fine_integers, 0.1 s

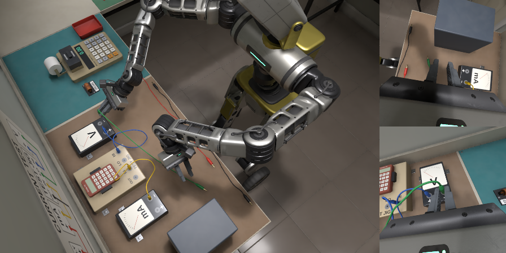R 614 -308 114, 76 -10 -64, -8 -100 6, 11. L 507 134 190, 1 57 -82, 100 -3 0, 22. Base. Camera 703 400 1182, -28 -37 -89, -81 59 1
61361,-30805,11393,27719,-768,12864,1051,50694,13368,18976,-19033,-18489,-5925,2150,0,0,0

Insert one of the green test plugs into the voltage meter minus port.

62967,-30888,9391,27998,-1184,13077,0,50669,13387,18983,-19029,-18490,-5924,2150,-3,1,-1
